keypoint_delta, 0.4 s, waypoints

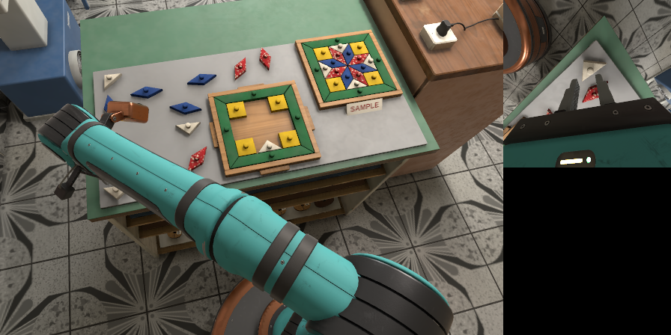R -286 749 298, 1 100 0, -96 1 27, 31. Base. Camera 815, 4 91 41, 100 -5 0

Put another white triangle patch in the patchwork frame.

R489503497499501498500500500 B500500500
